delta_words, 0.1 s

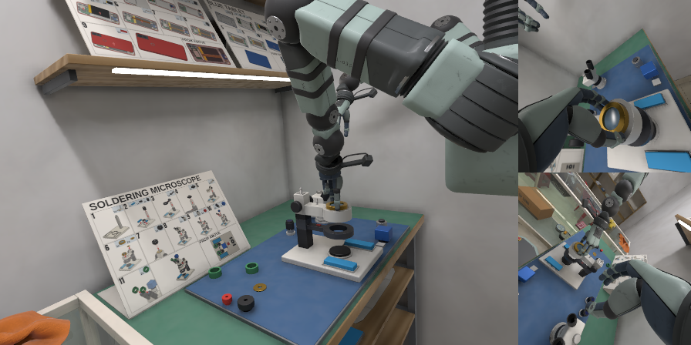R 267 76 975, 0 100 -1, -72 0 -70, 42, tips 13 12 104, 20 67 105, 6 67 105, -8 34 55. L 184 241 762, 1 100 -1, -17 -1 -99, 52, tips 13 -7 105, 20 -72 106, 5 -72 105, -8 -36 47. Base. Camera 420, -2 18 98, 99 11 0

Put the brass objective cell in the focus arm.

R right 0 close 1t500500500i500500500m500500500r500500500 L right 0 open 1t500501500i500500500m500500500r500500500 B500500500
